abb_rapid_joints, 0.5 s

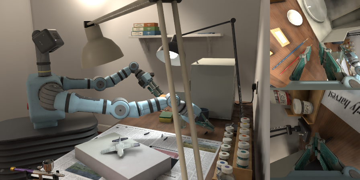R joints 72 15 30 2 -49 -86, 729 -391 33, 77 -22 -60, -57 18 -80, 0. L joints 78 -5 39 31 -82 -154, 663 43 104, 47 -56 -69, 9 -75 66, 25. Torso joints 93. Camera 23 -1297 462, 34 92 -22, 94 -35 -3
T_ROB_R: MoveAbsJ [71.8,14.6,29.8,1.6,-49.1,-85.5], vmax, fine, tool0;
T_ROB_R: g_MoveTo 0.0;
T_ROB_L: MoveAbsJ [78.2,-4.7,39.2,30.6,-82.5,-154.5], vmax, fine, tool0;
T_ROB_L: g_MoveTo 25.1;
Set_torso [92.9];

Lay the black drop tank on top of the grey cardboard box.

T_ROB_R: MoveAbsJ [73.0,13.1,25.9,-3.3,-49.3,-80.6], vmax, fine, tool0;
T_ROB_L: MoveAbsJ [78.1,-4.7,39.2,30.6,-82.5,-154.5], vmax, fine, tool0;
